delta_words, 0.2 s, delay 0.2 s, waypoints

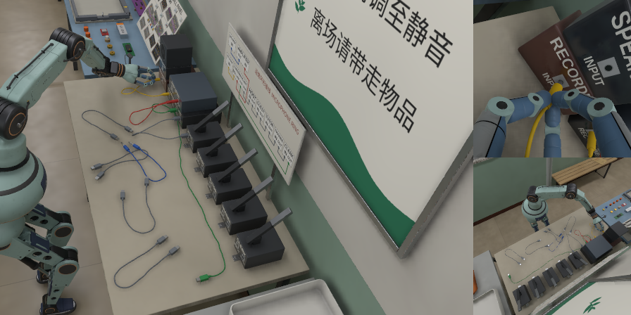R -230 1316 1873, 85 40 33, 50 -45 -74, 3, tips 0 -10 146, 7 4 144, -9 6 145. Base. Camera 1358, 9 69 72, 99 -13 0

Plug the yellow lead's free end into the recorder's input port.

R right 7 away 3 tipaway 0 close 3t500513493i484492489m516490488 B500500500
